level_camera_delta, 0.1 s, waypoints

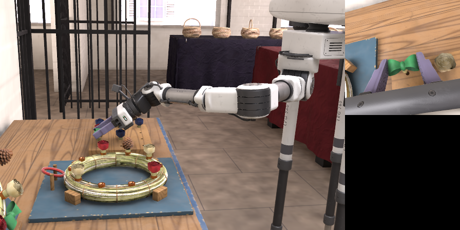R -236 405 1294, -82 57 -12, -15 0 99, 50. Base. Camera 482, 1 26 97, 100 -2 0

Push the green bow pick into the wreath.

R510450490500501500499 B500500500
